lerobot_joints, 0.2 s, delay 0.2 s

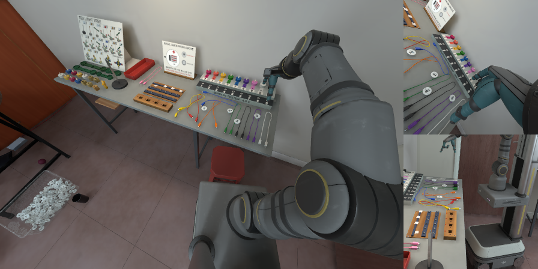R joints 0 -9 -9 99 5 54 -11, 463 -41 238, 0 0 -100, 100 0 0, 61, tips 13 -11 103, 13 89 104, 5 37 63. Torso joints 329. Base. Camera 10 165 567, 56 5 -83, 9 -100 0
{"j1.pos": 0.3, "j2.pos": -9.4, "j3.pos": -8.8, "j4.pos": 99.2, "j5.pos": 5.2, "j6.pos": 53.5, "j7.pos": -11.2, "grip.pos": 75, "thumb_x.pos": 12.7, "thumb_y.pos": -10.6, "thumb_z.pos": 103.2, "index_x.pos": 13.0, "index_y.pos": 88.8, "index_z.pos": 103.9, "middle_x.pos": 4.8, "middle_y.pos": 36.8, "middle_z.pos": 62.9, "t1.pos": 329.0, "forward.pos": 0.0, "left.pos": 0.0, "turn_left.pos": 0.0}

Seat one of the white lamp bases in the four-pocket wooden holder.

{"j1.pos": 0.3, "j2.pos": -9.5, "j3.pos": -8.9, "j4.pos": 100.0, "j5.pos": 5.3, "j6.pos": 52.8, "j7.pos": -11.3, "grip.pos": 75, "thumb_x.pos": 12.6, "thumb_y.pos": -10.3, "thumb_z.pos": 103.3, "index_x.pos": 12.9, "index_y.pos": 88.9, "index_z.pos": 104.2, "middle_x.pos": 4.7, "middle_y.pos": 36.8, "middle_z.pos": 62.8, "t1.pos": 286.7, "forward.pos": 0.0, "left.pos": 0.0, "turn_left.pos": 0.0}
